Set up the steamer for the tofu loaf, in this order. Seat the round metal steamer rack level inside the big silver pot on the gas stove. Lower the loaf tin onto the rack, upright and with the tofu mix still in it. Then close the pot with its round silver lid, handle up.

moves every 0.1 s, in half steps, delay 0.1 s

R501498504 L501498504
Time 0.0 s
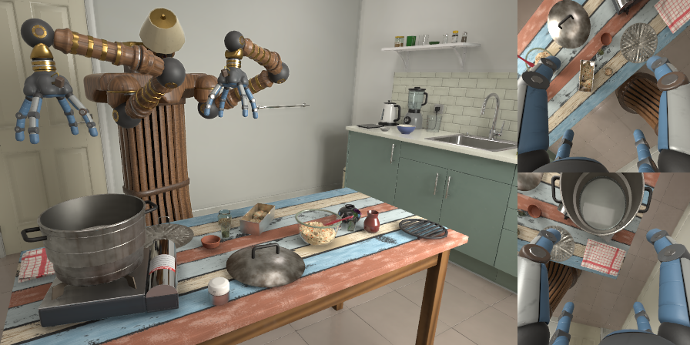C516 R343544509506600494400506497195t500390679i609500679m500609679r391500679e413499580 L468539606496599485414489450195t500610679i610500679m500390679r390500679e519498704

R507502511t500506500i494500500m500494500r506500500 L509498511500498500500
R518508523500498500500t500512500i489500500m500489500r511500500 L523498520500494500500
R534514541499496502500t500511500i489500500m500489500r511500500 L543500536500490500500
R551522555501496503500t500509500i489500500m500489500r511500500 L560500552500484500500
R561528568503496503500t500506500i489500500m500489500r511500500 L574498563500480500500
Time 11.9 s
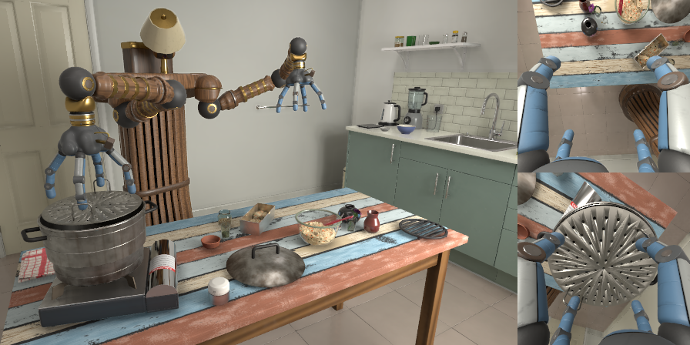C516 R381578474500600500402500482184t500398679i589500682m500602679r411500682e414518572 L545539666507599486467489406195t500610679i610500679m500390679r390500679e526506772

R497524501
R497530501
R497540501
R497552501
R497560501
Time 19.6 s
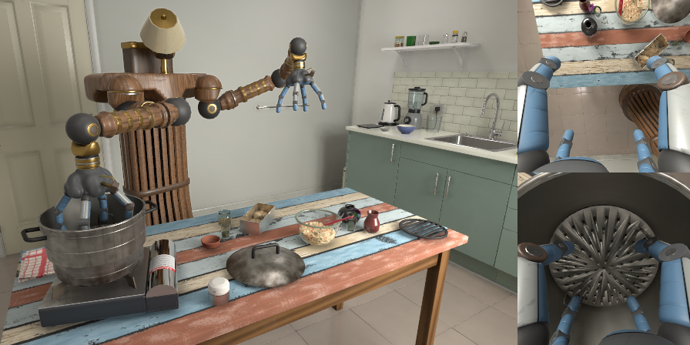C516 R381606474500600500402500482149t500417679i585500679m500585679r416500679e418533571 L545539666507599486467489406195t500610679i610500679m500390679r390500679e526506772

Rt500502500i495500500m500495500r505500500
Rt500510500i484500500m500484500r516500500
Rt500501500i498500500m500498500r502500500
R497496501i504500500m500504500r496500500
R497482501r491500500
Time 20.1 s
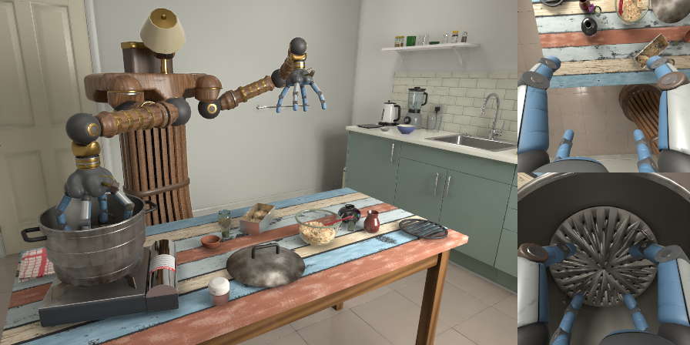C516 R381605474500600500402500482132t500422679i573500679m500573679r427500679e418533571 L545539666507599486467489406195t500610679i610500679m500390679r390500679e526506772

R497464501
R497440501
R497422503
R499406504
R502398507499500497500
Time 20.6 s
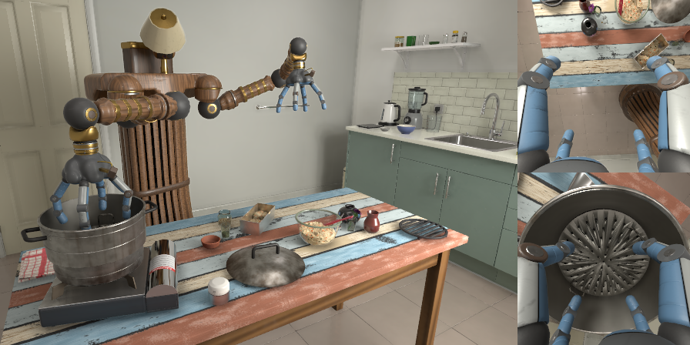C516 R381594474500600500402500482144t500418679i581500679m500582679r418500679e417527572 L545539666507599486467489406195t500610679i610500679m500390679r390500679e526506772

R517408525492498493500
R537426546485498488500
R556454566480498485500
R566480578476496483500e576478604
R569496583474496483500e576488613
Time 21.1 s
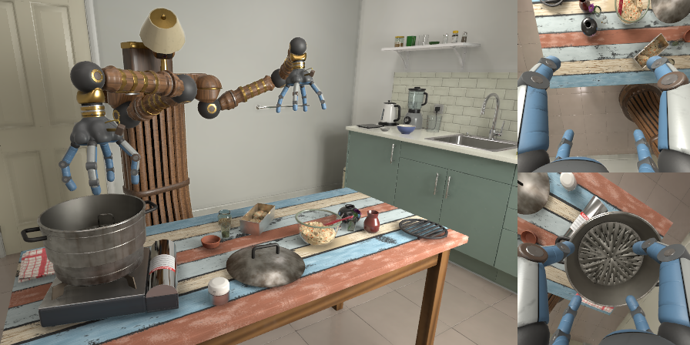C516 R389572482508599489402506480144t500418679i581500679m500582679r418500679e425513585 L545539666507599486467489406195t500610679i610500679m500390679r390500679e526506772

R567500582475496481500
R565500581475496481500
R565502581475496481500
R568502580477496481500
R568504580477496481500e543528616
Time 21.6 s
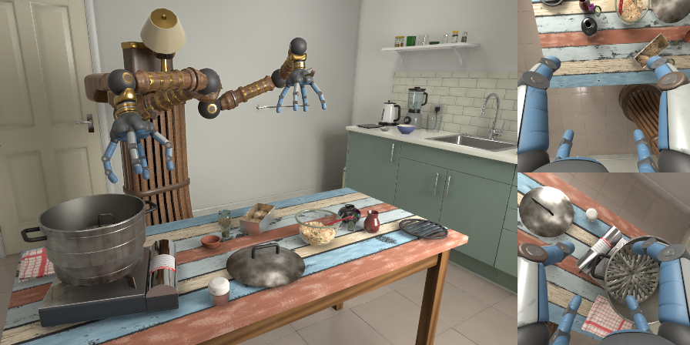C516 R409572504527590465405518473144t500418679i582500679m500582679r418500679e442508618 L546539666506599486467489406195t500610679i610500679m500390679r390500679e526506772

R566508580478496484500e544560612
R566512578479496487500e535560615
R567516576485496488500
R566520578488496492500
R565524575493496496500
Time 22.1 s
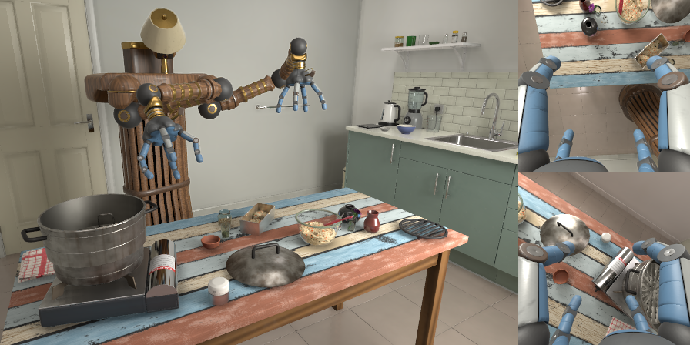C516 R428574525540576449409525466144t500418679i582500679m500582679r418500679e451518651 L546539666506599486467489406195t500610679i610500679m500390679r390500679e526506772

R565530575497496497500e498536605
R566536573502494501500e492530597
R565540571504494506500e488530591
R561546568509496510500e485526580
R560548567513496511500e485518569
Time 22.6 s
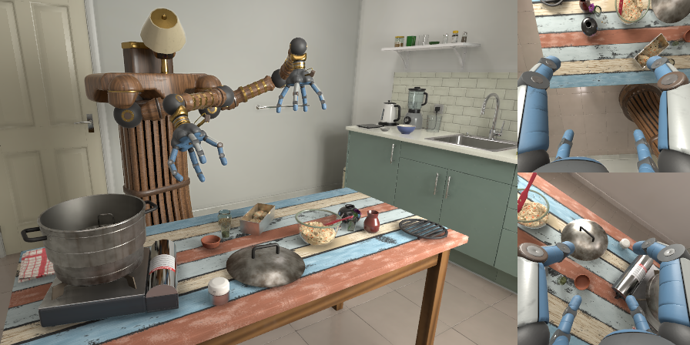C516 R447582546542575449411524461144t500418679i582500679m500582679r418500679e450527680 L546539666507599486467489406195t500610679i610500679m500390679r390500679e526506772

R558552564516496514500
R559556562519496517500
R560556561521496518500
R559556562521496518500
R557556562519496517500
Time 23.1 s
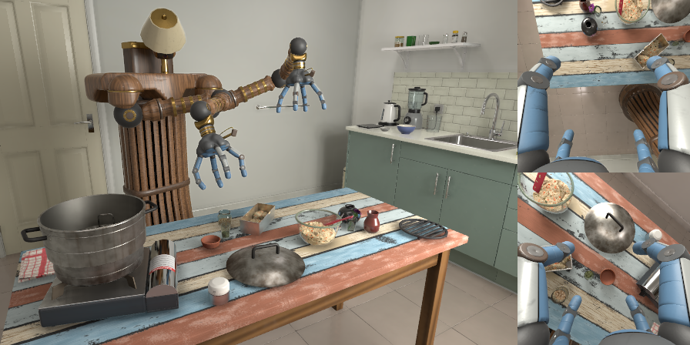C516 R464598564532587463409517462144t500418679i582500679m500582679r418500679e447532694 L546539666507599486467489406195t500610679i610500679m500390679r390500679e526506772

R557558562519496517500
R559558562521496518500
R559558562521496518500
R558556560521496518500
R558556560521496518500
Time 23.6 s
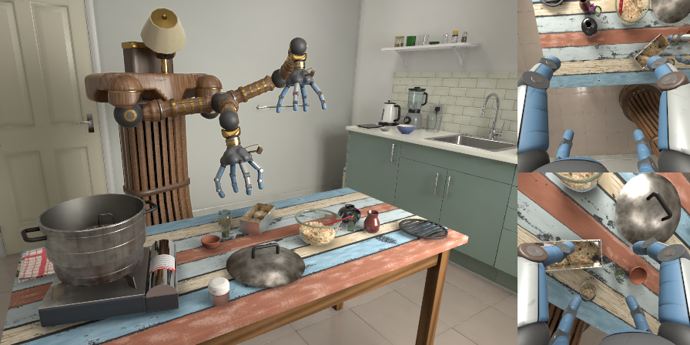C516 R482616583515597483408507461144t500418679i582500679m500582679r418500679e447537696 L546539666507599486467489406195t500610679i610500679m500390679r390500679e526506772

R554554559520496515500
R550550553519498513500
R537536540514498509500
R524524527511498506500
R512512515506498502500
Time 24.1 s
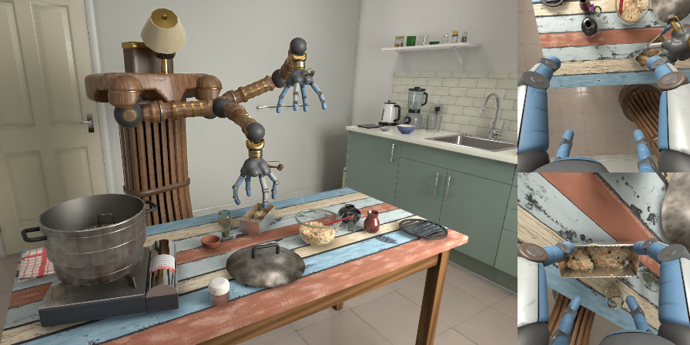C516 R494628597501600497408500460144t500418679i582500679m500582679r418500679e448541692 L546539666507599485467489406195t500610679i610500679m500390679r390500679e526506772

hold
hold
hold
R498512499t500499500i502500500m500501500r499500500
R498526499t500493500i507500500m500507500r493500500
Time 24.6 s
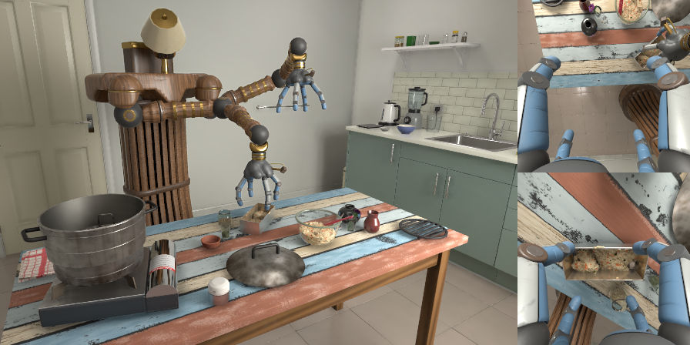C516 R496630599500600500409500459144t500418679i582500679m500582679r418500679e449541691 L546539666507599485467489406195t500610679i610500679m500390679r390500679e526506772

R497534497
R497536497500502500500
R496538499
R496536499500500500500
R498534499
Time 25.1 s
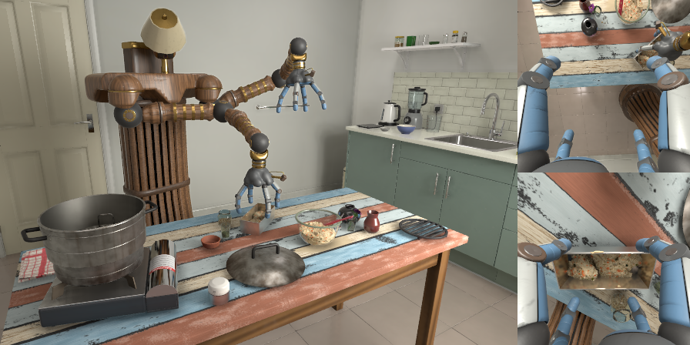C516 R496640598500600500408500460157t500411679i588500679m500588679r412500679e449547689 L546539666507599486467489406195t500610679i610500679m500390679r390500679e526506772

R497534501
R497532501
R497526501
R498512499
hold
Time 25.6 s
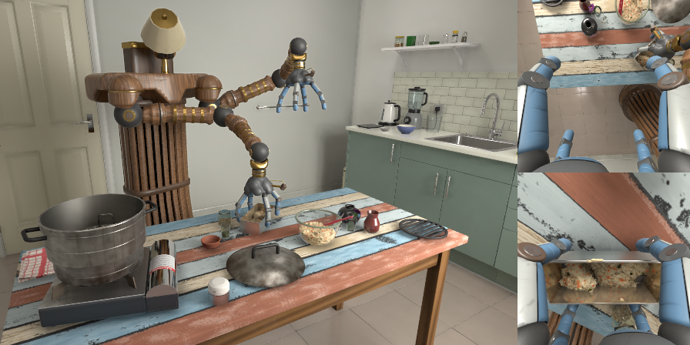C516 R496649598500600500408500460157t500411679i588500679m500588679r412500679e450552688 L546539666507599486467489406195t500610679i610500679m500390679r390500679e526506772

hold
hold
R497500501t500507500i495500500m500495500r505500500
Rt500513500i490500500m500489500r511500500
Rt500512500i489500500m500488500r512500500
Ri489500500m500488500r512500500
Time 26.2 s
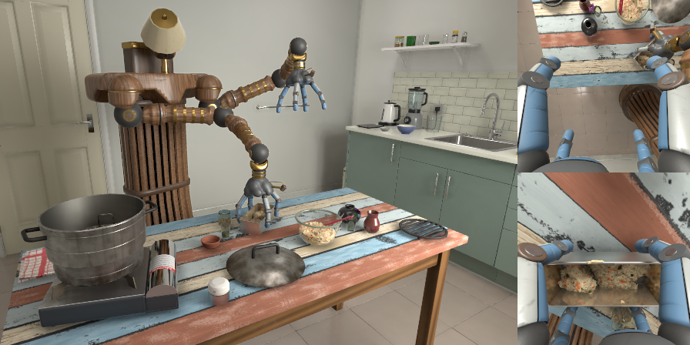C516 R496649598500600500408500460147t500418679i584500679m500584679r416500679e450552688 L546539666507599486467489406195t500610679i610500679m500390679r390500679e526506772

Rt500503500i489500500m500488500r512500500
Rt500503500i488500500m500488500r512500500
Rt500505500i501500500m500502500r498500500
Rt500499500i495501500m500495500r504500500
Rt500506499i484501498m501484498r516500498
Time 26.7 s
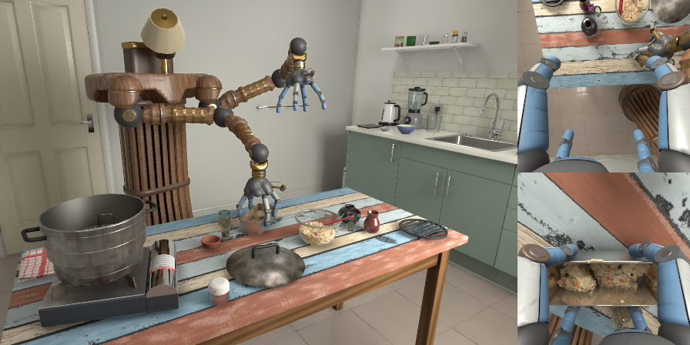C516 R496649598500600500409500460129t500425679i574500679m499574679r427500679e450552688 L546539666507599486467489406195t500610679i610500679m500390679r390500679e526506772

Rt500513499i472501496m501471496r528499496
Rt500517498i471501495m501471495r529499495
Rm502473495r526498495
Ri473503495
Rm503474495r526497495
Ri473504495
Rr526496495
hold
R497494501
hold
Ri473505495m505474495r526495495
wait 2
R496480499
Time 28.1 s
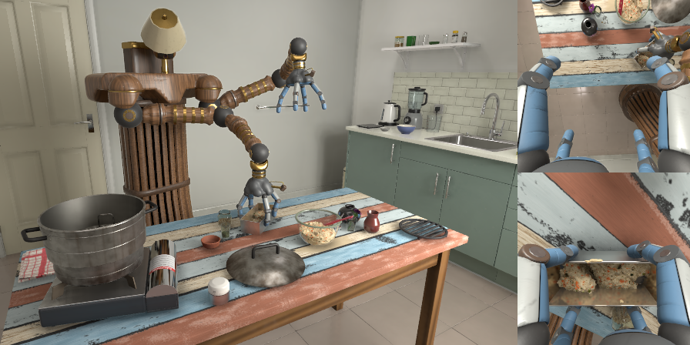C516 R496649598500600500408500460123t500426679i571498679m499569679r431501679e450552688 L546539666507599486467489406195t500610679i610500679m500390679r390500679e526506772

R496460499
R493436496m506474495r526494495
R489414490
R481402483500502500500
R474398472500504500500i473506495r526493495
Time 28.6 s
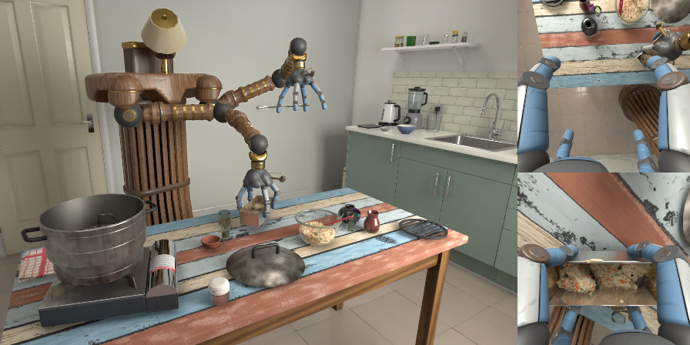C516 R495637597500600500409500460123t500426679i571498679m499569679r431501679e449545689 L546539666507599486467489406195t500610679i610500679m500390679r390500679e526506772

R463406460502508501500
R452416450502512501500
R442428440499514502500e508476465
R436436434499516502500i473507495m507474495r526492495e510478453
R434442433500518500500e509474448
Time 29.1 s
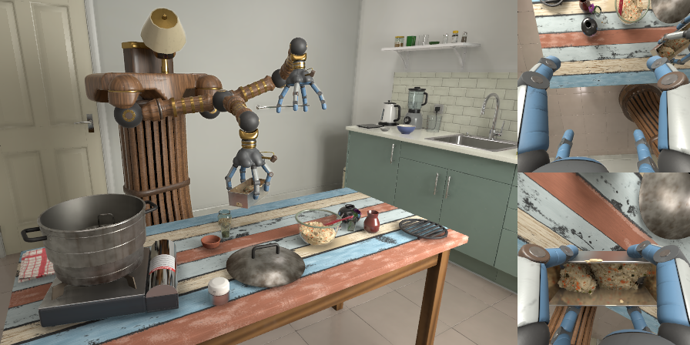C516 R484614586500600500405500468123t500426679i571498679m499569679r431501679e450532684 L546539666507599486466489406195t500610679i610500679m500390679r390500679e526506772

R435442431500518500500
R434442433499518502500
R434442433500518500500
R434442433500518500500m508474495r526491495
R435442431500518500500
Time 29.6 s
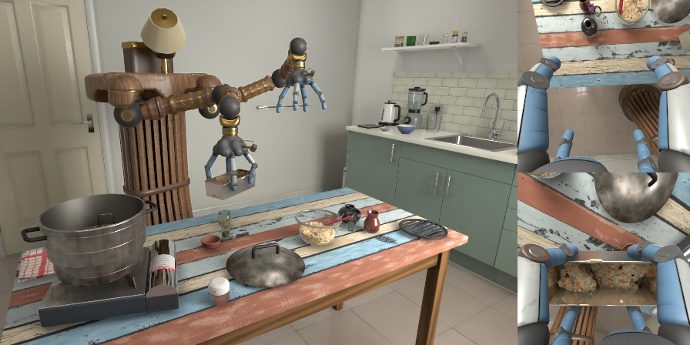C516 R467599567501600500401501484123t500426679i571498679m499569679r431500679e452524670 L546539666507599485467489406195t500610679i610500679m500390679r390500679e526506772

R433442431499516502500
R433442431499516502500
R433442431500518500500i473508495m509474495r526490495
R433444431500518500500
R431450430500518500500e491488421
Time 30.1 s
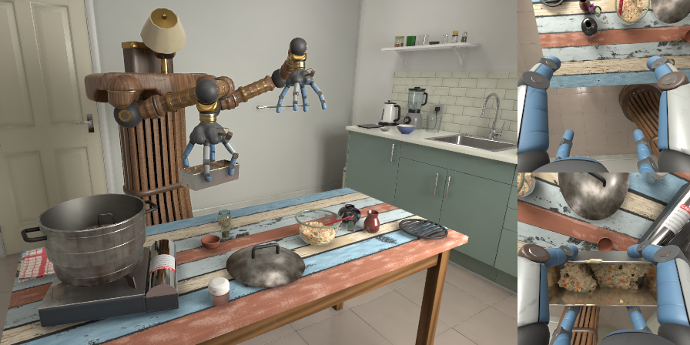C516 R449584548500600500400500500123t500426679i571498679m499569679r431500679e451515652 L546539666507599485467488406195t500610679i610500679m500390679r390500679e526506772

R430458427500518500500
R428464425500518500500
R427468424500518500500r525489495
R425476424498518499500
R425482424498518499500
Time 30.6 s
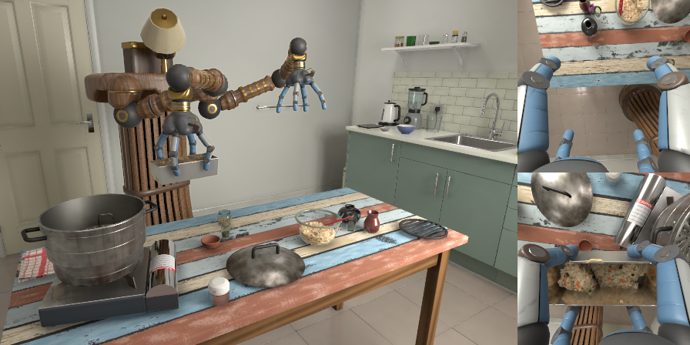C516 R429572526500600501402500519124t500426679i571498679m499569679r431500679e445510625 L546539666507599485467488406195t500610679i610500679m500390679r390500679e526506772

R425488424500518500500
R425494422500518500500i472509495m510475495
R423498421498518499500
R423500421498518499500
R423502421498516499500
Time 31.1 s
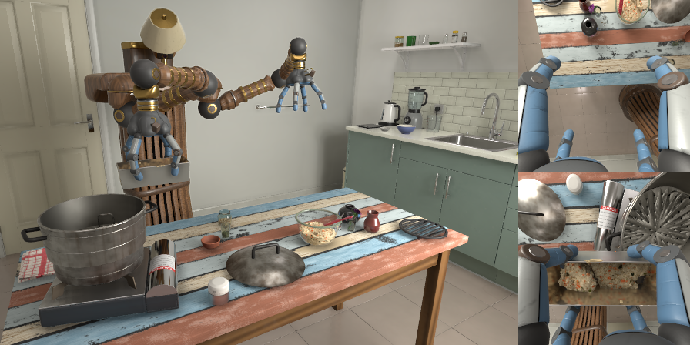C516 R409571504500600501407500536124t500426679i571498679m499569679r431500679e435510601 L546539666507599485466488406195t500610679i610500679m500390679r390500679e526506772

R423502421498516499500m511475495r525488495
R423502421498518499500
R425502424498518499500
R430506427498516499500
R437508436498514499500
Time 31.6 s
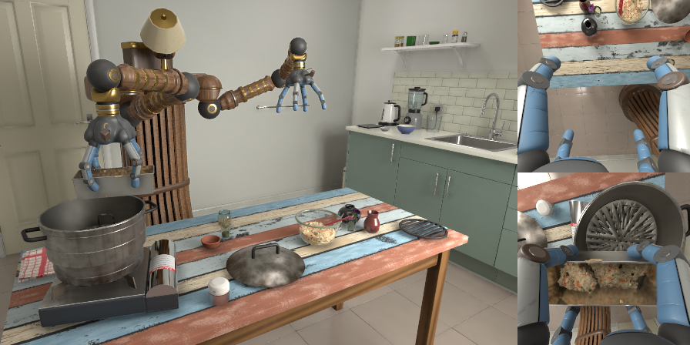C516 R391572485500600501413500549124t500426679i571498679m499569679r431500679e423512583 L546539666507599485466488406195t500610679i610500679m500390679r390500679e526506773

R455514457498510499500
R476520477i471510495r524487495
R492514493497502501500
hold
R501494504498500499500
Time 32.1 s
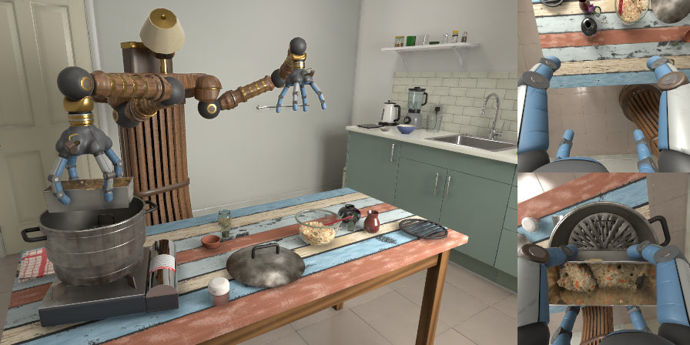C516 R381577474500600501417500556124t500426679i571498679m499569679r431500679e413516572 L545539665507599486467489406195t500610679i610500679m500390679r390500679e526506773

hold
hold
R498512499m512475495r524486495e502522494
R500528500e503530491
R500542500e504530493
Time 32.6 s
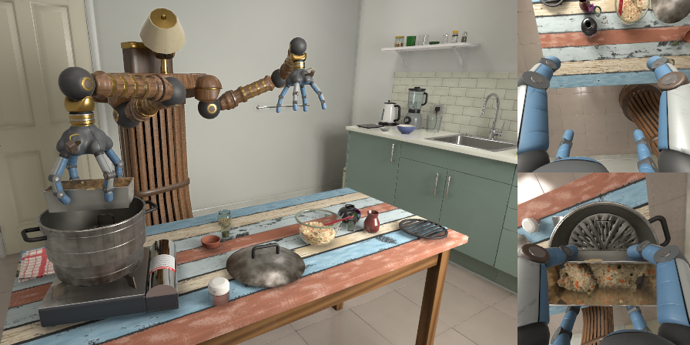C516 R381578474500600500417500556124t500426679i571498679m499569679r431500679e414517572 L545539666507599486466489406195t500610679i610500679m500390679r390500679e526506772

R499548502e506528496
R499554502e506532496
R497558501e506534496
R497560503i472511495m513475495e504536493
R499556502500500500500e504534495
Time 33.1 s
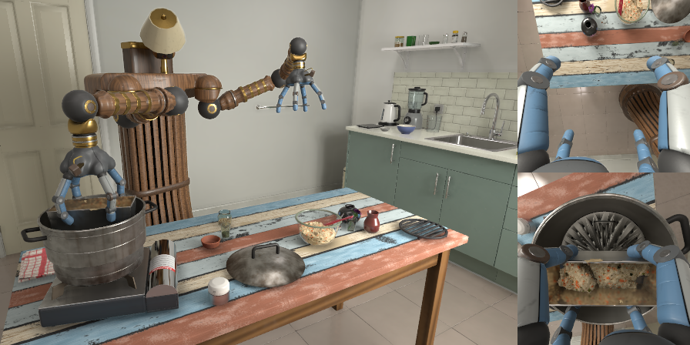C516 R381595473500600500417500556124t500426679i571498679m499569679r431499679e417527571 L545539666507599486467489406195t500610679i610500679m500390679r390500679e526506773

R497544501e501526496
R497530503
R497520503
R499512502
R499504502
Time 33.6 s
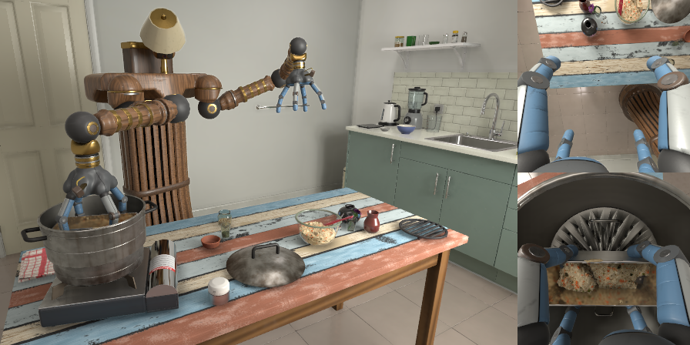C516 R381605474500600500417500556124t500426679i571498679m499569679r431499679e417531571 L545539665507599486467489406195t500610679i610500679m500390679r390500679e526506773

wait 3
R497498501
R497502501
R497506501
R497496501
hold
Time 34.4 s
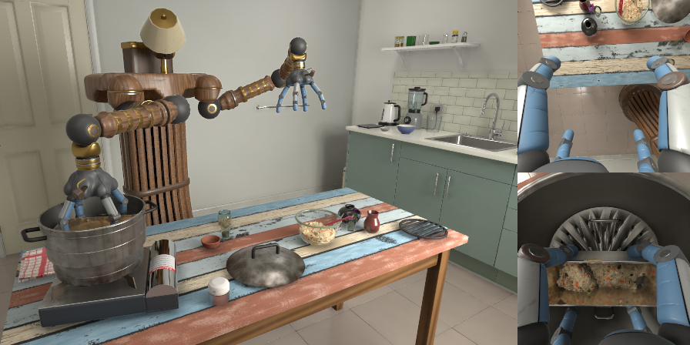C516 R381606474500600500417500556124t500426678i571498679m499569679r431499679e417531571 L545539666507599486467489406195t500610679i610500679m500390679r390500679e526506772

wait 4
R497500501t500514499i476508496m511478496r520490496
Rt500506500i490504499m504491499r508496499
Rt500499500i501500500m500501500r499500500
Rt500499500
Rt500498500i502501500m501502500r499499500
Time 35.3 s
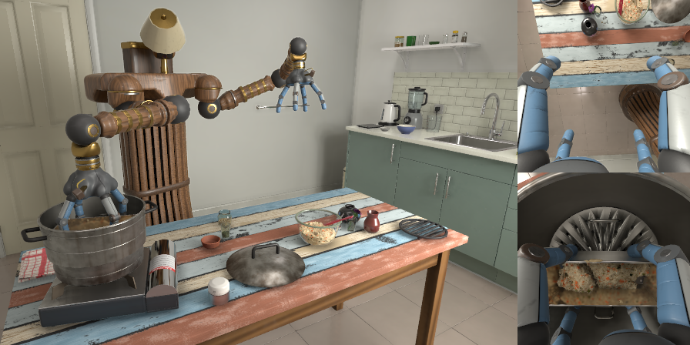C516 R381606474500600500417500556127t500424679i572497679m498571679r429501679e417531571 L545539666507599486467489406195t500610679i610500679m500390679r390500679e526506772

Rt500498500i502501500m501502500r498499500
Rt500496500i505501500m501505500r495499500
Rt500490500i512502500m502514500r486499500
Rt500490500i511502500
Rt500496500i507502500m501508500r492500500
Rt500502500i501501500r498500500
hold
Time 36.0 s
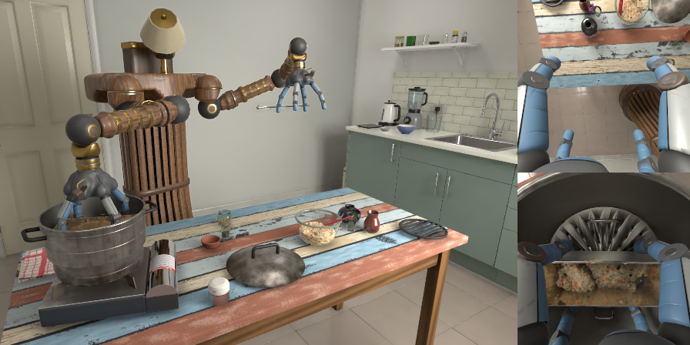C516 R381606474500600500417500556150t500414679i584500679m500584679r416500679e417531571 L545539666507599486467489406195t500610679i610500679m500390679r390500679e526506772

R499496502r501500500
R499486502
R497472501
R497458501
R497450501
R497438501
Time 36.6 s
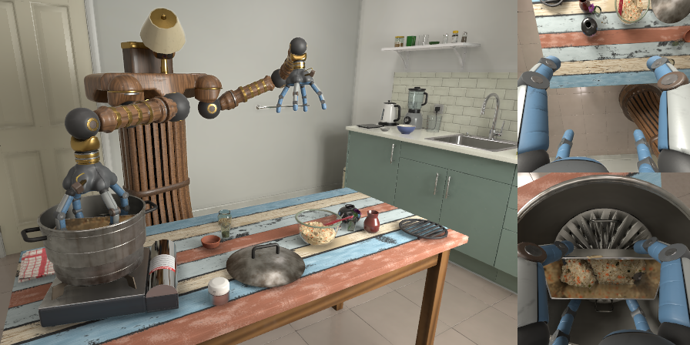C516 R381599474500600500417500556148t500416679i584500679m500584679r416500679e417527571 L545539666507599486467489406195t500610679i610500679m500390679r390500679e526506772

R497424501
R497422501
R497430501
R497446501
R497460501
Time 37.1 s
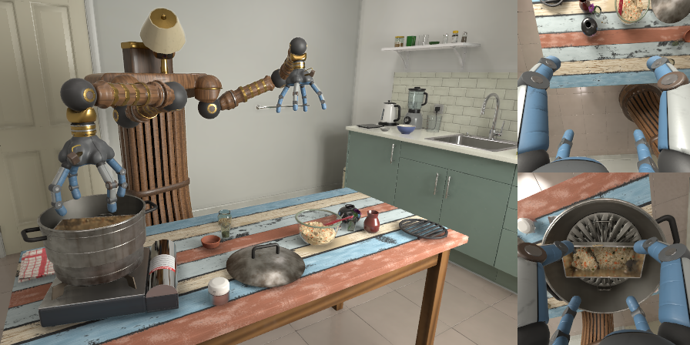C516 R381582474500600500417500556148t500416679i584500679m500584679r416500679e415519572 L545539666507599486467489406195t500610679i610500679m500390679r390500679e526506772

R500480500
R500492500
hold
hold
hold
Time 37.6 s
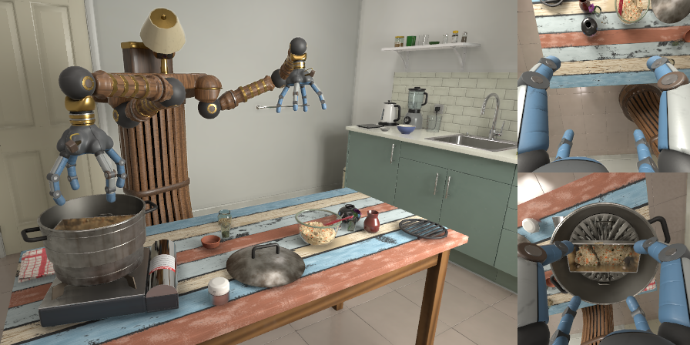C516 R381577473500600500417500556148t500416679i584500679m500584679r416500679e414516572 L545539666507599486467489406195t500610679i610500679m500390679r390500679e526506772

hold
R497500503
R497502503
hold
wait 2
R512496508499504497500t500504500i495500500m500496500r504500500
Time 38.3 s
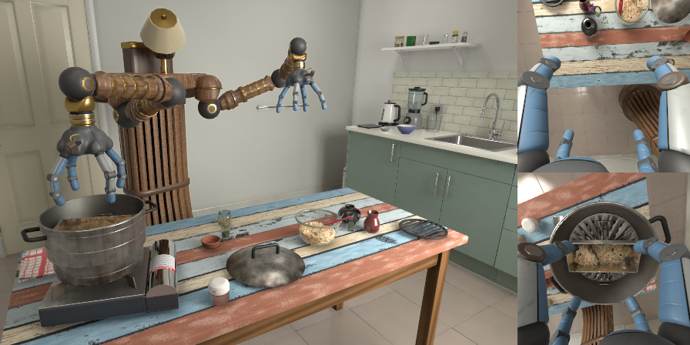C516 R381577474500600500417500556148t500416679i584500679m500584679r416500679e414517572 L545539666507599486467489406195t500610679i610500679m500390679r390500679e526506772

R528494516496510492500t500510500i490500500m500490500r510500500
R547492524493518489500t500511500i488500500m500488500r512500500
R559490531490524486500t500509500i488500500m500488500r512500500
R572488537489526482500t500505500i488500500m500488500r512500500
R576488539489528482500t500504500i488500500m500488500r512500500
